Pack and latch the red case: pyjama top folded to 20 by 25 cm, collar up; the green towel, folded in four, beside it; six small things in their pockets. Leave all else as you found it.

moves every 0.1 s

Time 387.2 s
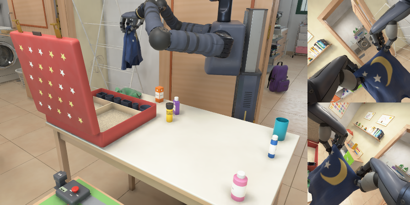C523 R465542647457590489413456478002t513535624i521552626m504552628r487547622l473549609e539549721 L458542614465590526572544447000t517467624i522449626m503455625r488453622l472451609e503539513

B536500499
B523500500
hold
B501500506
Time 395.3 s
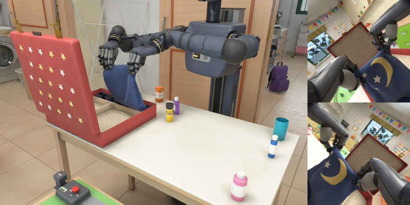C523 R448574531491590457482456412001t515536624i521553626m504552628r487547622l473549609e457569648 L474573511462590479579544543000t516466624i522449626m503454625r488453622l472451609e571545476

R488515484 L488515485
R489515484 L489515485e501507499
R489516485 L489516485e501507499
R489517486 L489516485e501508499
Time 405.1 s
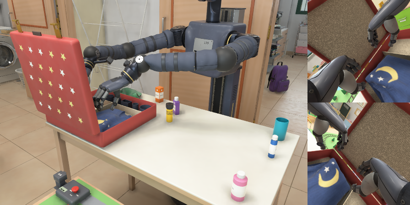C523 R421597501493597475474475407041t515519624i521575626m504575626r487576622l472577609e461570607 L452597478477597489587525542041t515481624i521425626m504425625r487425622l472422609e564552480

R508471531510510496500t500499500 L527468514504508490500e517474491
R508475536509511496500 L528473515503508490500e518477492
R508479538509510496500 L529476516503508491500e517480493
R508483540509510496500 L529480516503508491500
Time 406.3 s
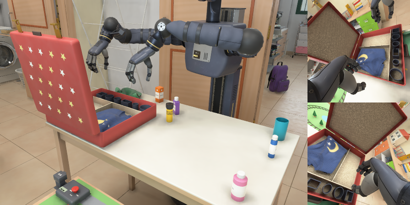C523 R434580554504600505430506429042t515519624i521575626m504575626r487576622l472577609e454554645 L486577498507600500599493508041t515481624i521425626m504425625r487424622l472422609e582536472

R506500521502506497500 L509500507500504497500
R502500509 L503500503
hold
R500500500
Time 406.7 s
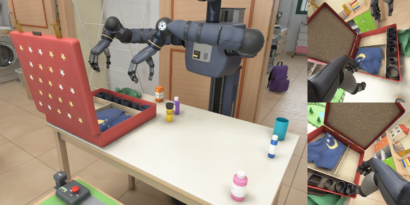C523 R435581558507600506428509432042t515519624i521575626m504575626r487576622l472577609e455554649 L488577500509600500599491506041t515481624i521425626m504425625r487424622l472422609e583536472

hold
hold
hold
B500500497
B500500487
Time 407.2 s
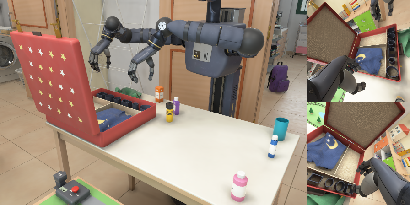C523 R435580558507600506428509432042t515519624i521575626m504575626r487576622l472577609e455554649 L488577500509600500599491506041t515481624i521425626m504425625r487424622l472422609e582535472

B500500472
R499500502 L499500502 B500500456
R499500503 B500500445
B500500436
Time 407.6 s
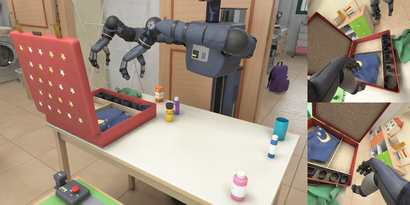C523 R430580577507600505420509441042t515519624i521575626m504575626r487576622l472577609e461554665 L476577512509600499599491494041t515481624i521425626m504425625r487424622l472422609e567536474

B500500430
R501499501 B500500427
L500500501 B500500428
R500500501 B500500431
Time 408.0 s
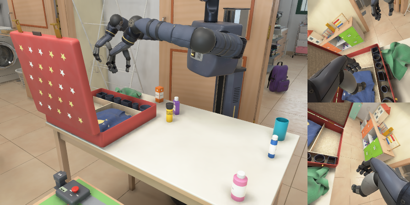C523 R428580611508600503409509459042t515519624i521575626m504575626r487576622l472577609e478554690 L459577538509600497596491473041t515481624i521425626m504425625r487424622l472422609e539536481

B500500437
B500500446
L501499498 B500500458
R500500498 B500500471
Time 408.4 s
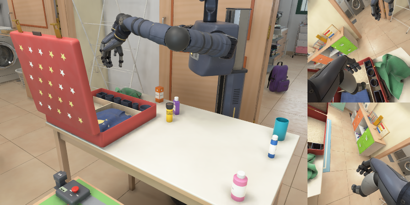C523 R432580637509600502404509475042t515519624i521575626m504575626r487576622l472577609e494554707 L450577560508600496590491457041t515481624i521425626m504425625r487424622l472422609e520535490

B500500486
R500499497 L501500498
hold
L500500499
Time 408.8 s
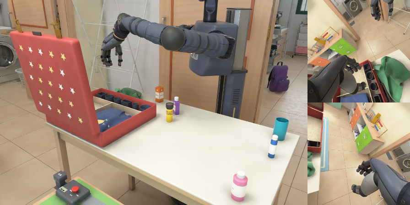C523 R433580640509600502403509477042t515519624i521575626m504575626r487576622l472577609e496554709 L449577563508600496589491455041t515481624i521425626m504425625r487424622l472422609e517535492

R500500500
hold
hold
hold
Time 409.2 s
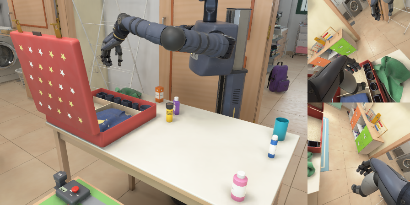C523 R433580640509600502403509477042t515519624i521575626m504575626r487576622l472577609e496554709 L449577563508600496589491455041t515481624i521425626m504425625r487424622l472422609e517536492

R506500492500500501500t500501500i500499500m500499500r500496500l500496500 L509501495t500498500i500502500m500501500r500504500l500504500
R513501484t501510498i500494499m500497499 L520501490501500501500t501489499i500507499m500502500
R519503476500500502500t500504500i500496500m500496500 L529502484501500502500t500496500i500504500m500503500l500503500
R523505470500501503500t501511498i500494499m500496499 L534503481501501503500t501489498i500506499m500503500
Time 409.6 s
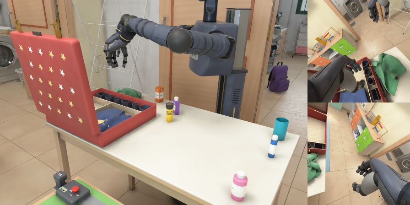C523 R437581634507600501403507477032t516525624i521571625m504573625r487572622l472574609e495555707 L456577559506600496589493455031t516475624i521430625m504427625r487428622l472426609e523537486

R525507468499501503500t502522494i500488497m500493498 L536503482502501502500t499502500i500499500
R526508469499501502500t499498501i500501500m500499500 L536504483502501502500
R526510471500501502500t499491502i500504501m500501501 L534505485501501502500t499505501
R527511470500500503500e490502484 L532505486501501502500e531503482
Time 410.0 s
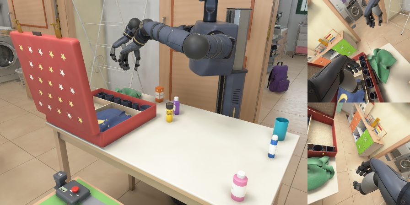C523 R448585621503600501402503479025t515529624i521569625m504569625r487572622l472574609e491557702 L472579552502600499588498453032t515476624i521429625m504429625r487428622l472426609e537540475

R527512471499500502500 L530504487
R527512472499500501500m500501500 L529505489501501501500
R526515473500500501500 L527505491
R525517474 L525505492500502500500
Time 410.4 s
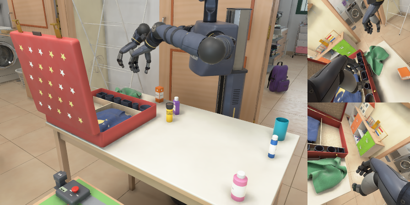C523 R461591607499600500402499479033t515523624i521571625m504571625r487572622l472574609e486559693 L486581547499600500588500452033t515477624i521429625m504429625r487428622l472426609e549542468

R525519475 L524506493500502499500
R525521476 L523506495500502499500
R525523477 L521506496500502500500
R524523479e493510477 L519506497500502500500
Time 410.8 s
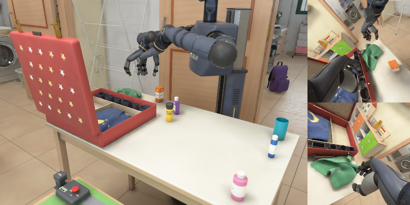C523 R472601597500600500402500479034t515523624i521571625m504571625r487572622l472574609e482565682 L495584545499600500586500449033t515477624i521429625m504429625r487428622l472426609e559545465

R518518484e496509480 L514505499
R511512490e498508486 L508503500500501499500
R506507496e499504494 L503501500
hold
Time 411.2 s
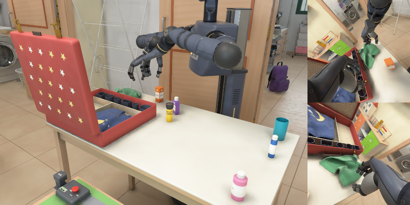C523 R476605593500600500402500479034t515523624i521571625m504571625r487572622l472574609e480567676 L498585544500600500586500448033t515477624i521429625m504429625r487428622l472426609e562546464

hold
hold
R498505500500503500500t500503500i500499500m500499500r500499500l500499500
R497511501500505500500t500508498i500496499m500498499
R496516501500507499500t500501500i500499500m500499500
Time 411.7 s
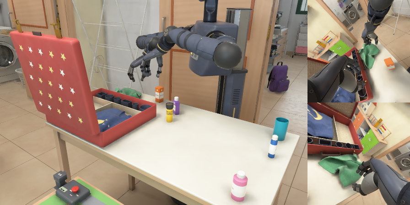C523 R476607593500600500402500482032t515524624i521571625m504571625r487572622l472573609e481569676 L498585544500600500586500448033t515477624i521429625m504429625r487428622l472426609e562546464

R495519502500509500500r500499500
R496521502500510500500
R497521501499510500500
R498521501500509500500
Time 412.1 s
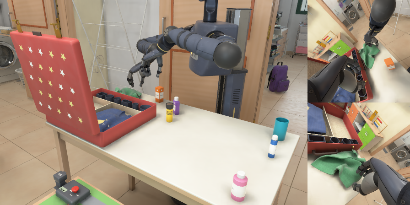C523 R474616594500600500400500497031t515524624i521570625m504570625r487570622l472573609e482575674 L498585544500600500586500448033t515477624i521429625m504429625r487428622l472426609e562546464

R499521501500507500500
R499521500500505500500e502509497
R500520500e502507499
R500516500500501500500
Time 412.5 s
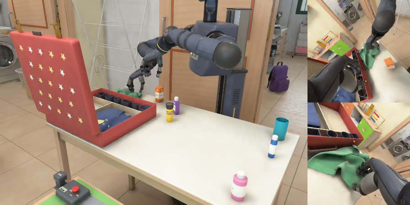C523 R474625594500600500400500504031t515524624i521570625m504570625r487570622l472573609e483579672 L498585544500600500586500448033t515477624i521429625m504429625r487428622l472426609e562546464

R500511501500501500500
hold
R501504500
hold
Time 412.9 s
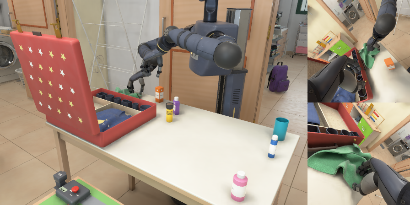C523 R473627594499600500400499505031t515524624i521570625m504570625r487570622l472573609e483580672 L498585544500600500586500448033t515477624i521429625m504429625r487428622l472426609e562546464

hold
hold
hold
R501502501r500501500
Ri500501500
Rm500501501
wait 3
Ri501501501m500500501
hold
hold
R500503500
hold
Rt500504500i500494500m500495500r500496500l500496500
Rt500505500i500493500r500495500l500495500
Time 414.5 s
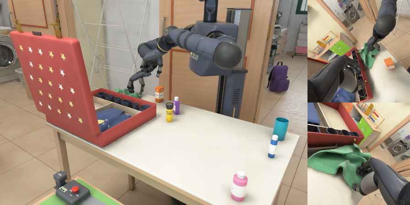C523 R473627594499600500400499506030t515525624i521569626m504569625r487570622l472572609e483580672 L498585544500600500586500448033t515477624i521429625m504429625r487428622l472426609e562546464

R499503501m500495500r500495500l500495500
R498503501t500504500i500492499m500495500r500495500l500495500
R498502501t500504500i500493499m500495500r500495500l500495500
R498502501t500504500i499493499m500495500r500495500l500495500
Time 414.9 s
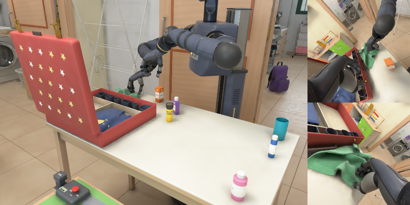C523 R472627594499600500400499505017t515530624i522561626m504562625r487563622l472565609e483580672 L498585544500600500586500448033t515477624i521429625m504429625r487428622l472426609e562546464

Rt500504500i499494500m500495500r500495500l500495500
R498503500t500505500i500495500m500496500r500495500l501495500
R498502501t500505500i500495500m500496500r500495500l501495500
R498502501t500506500i500494500m500496501r500495500l500495500
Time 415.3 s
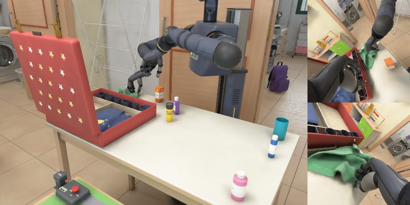C523 R472627594500600500400500505009t515533625i521556626m504558625r487558622l472560609e483580673 L498585544500600500586500448033t515477624i521429625m504429625r487428622l472426609e562546464

R498502501t500506499i500494499m500496500r500495500l500495500
Rt500507499i500493498m500495500r500495500l500495500
Rt500504499i500494498m500495500r500495500l500495500
R500503500i500498499m500496500r500495500l500495500
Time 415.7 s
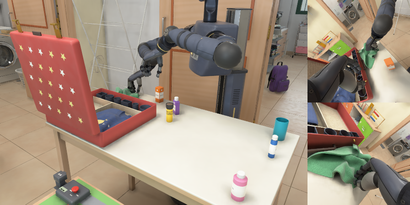C523 R471627594500600500400500505003t515534625i521552626m504552625r487551622l472553609e483580673 L498585544500600500586500448033t515477624i521429625m504429625r487428622l472426609e562546464

Rm500495500r500496500l500496500
Rt500512497i499495498m500499499
Rt502526490i498487495m500495497 L500501500
Rt504539481i498479490m501492494
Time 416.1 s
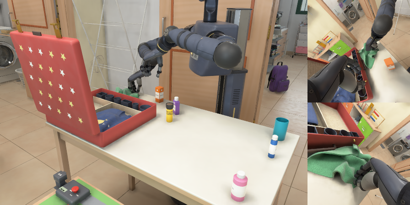C523 R471628594500600500400500505001t515535625i521552626m504551625r487547622l472549609e483580673 L498585544500600500586500448033t515477624i521429625m504429625r487428622l472426609e562546464

Rt505541478i498477489m501490494
hold
hold
hold
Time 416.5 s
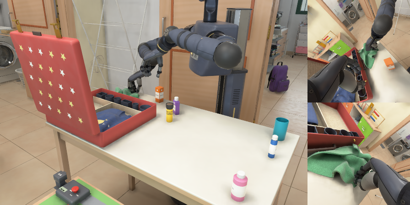C523 R471628594500600500400500505000t515537625i521551626m506552626r487547622l472549609e483580673 L499585544500600500586500448033t515477624i521429625m504429625r487428622l472426609e562546464

R501497502
R503494504
R505492508
R507491510500499500500
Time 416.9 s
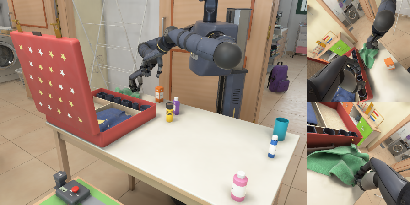C523 R473625596500600500400500505000t516537625i521551626m506553626r487547622l472549609e483579674 L498585544500600500586500448033t515477624i521429625m504429625r487428622l472426609e562546464

R509493512500497500500
R510496514500496500500
R510498515500497500500
R510499515500497500500
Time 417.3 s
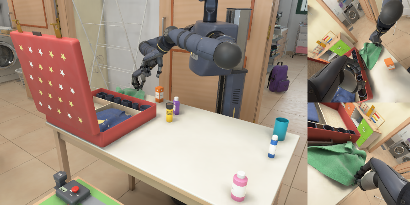C523 R477623602500600500400500501000t516537625i521551626m506553626r487547622l472549609e485578681 L498585544500600500586500448033t515477624i521429625m504429625r487428622l472426609e562546464

R510499515501497500500
R510499514501497499500
R508500511500498499500
R505500507
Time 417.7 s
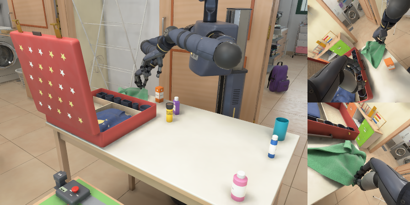C523 R481623608501600500400501497000t516537625i521551626m506553626r487547622l472549609e487578687 L498585544500600500586500448033t515477624i521429625m504429625r487428622l472426609e562546464

R502500503500499500500
R500500501
hold
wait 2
L496504506500504500500t500497500i500501500r500502500l501503500
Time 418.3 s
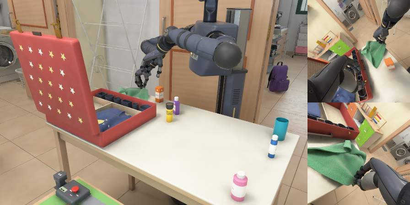C523 R481623608501600500400501496000t516537625i521551626m506553626r487547622l472549609e487578688 L498585544500600500586500448033t515477624i521429625m504429625r487428622l472426609e562546464

L492509512500508500500t501488498i500506499m500503500
L488514517500511500500t500496500i500502500m500501500
L487518520500513500500t501487497i500507499m500504499
L487520520500515501500t500506501i500498501m500501500
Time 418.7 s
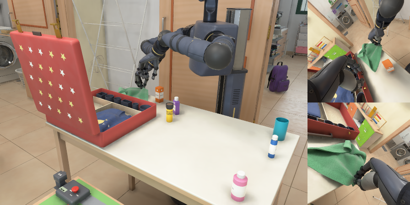C523 R481623608501600500400501496000t516537625i521551626m506553626r487547622l472549609e487578688 L494591551501600500577499436022t515469623i521433625m504431625r487430622l473429609e553547466

L488521520501515501500
L490523520501515500500m500499501
L492524519500516500500i500499500
L494524519500515501500
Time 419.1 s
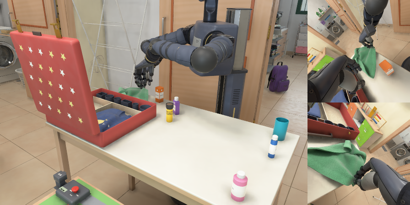C523 R481623608501600500400501496000t516537625i521551626m506553626r487547622l472549609e487578688 L489601560500600500560500420029t515475624i521431626m504431625r487430622l473429609e542551470

L495525519500514501500e479508511
L497526518500513500500
L498526515500512500500
L499528510501509500500
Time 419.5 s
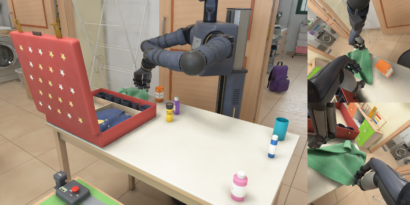C523 R481623608501600500400501496000t516537625i521551626m506553626r487547622l472549609e487578688 L487612567500600500542500409029t515475624i521431625m504431626r487430622l473429609e534556475

L500529504501505500500
L501524501500502501500
L501515500
L500507500500500500500
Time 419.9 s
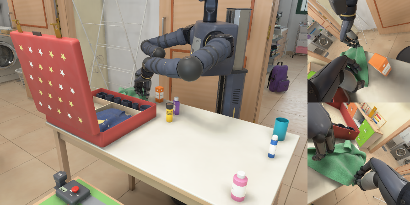C523 R481623608501600500400501496000t516537625i521551626m506553626r487547622l472549609e487578688 L488622568500600500538500407029t515475624i521431625m504431626r487430622l473429609e532561477

hold
hold
hold
L499505499
L498511499
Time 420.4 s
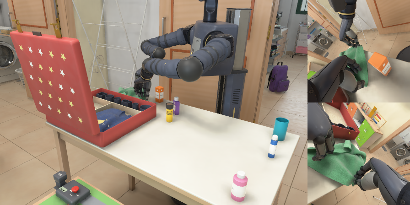C523 R481623608501600500400501496000t516537625i521551626m506553626r487547622l472549609e487578688 L487623568500600500538500407029t515475624i521431625m504431626r487430622l473429609e532561477

L498514499
L498512499
L498507499
hold
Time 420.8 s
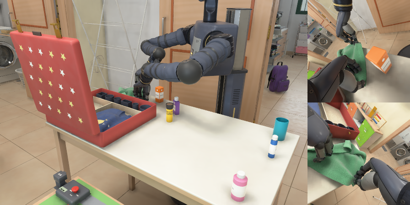C523 R481623608501600500400501496000t516537625i521551626m506553626r487547622l472549609e487578688 L486628568500600500538500407029t515475624i521431625m504431626r487430622l473429609e532564477

hold
hold
L500501500
L500502500
hold
